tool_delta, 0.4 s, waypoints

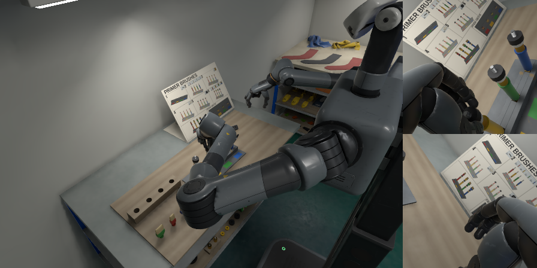R 238 701 1086, 0 100 1, -96 -1 26, 55, tips 16 10 124, 27 82 124, 6 82 124, -13 40 67. L -8 717 802, 0 100 -1, 28 -1 -96, 20, tips 17 -28 123, 25 -64 125, 6 -65 125, -13 -40 60. Camera 875, -4 63 78, 100 6 0

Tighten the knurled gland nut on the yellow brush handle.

R499500500500500500499t500501500i500500500m500500500r500500500 L497500501501500576485t501487497i499505498m500506498r500499497
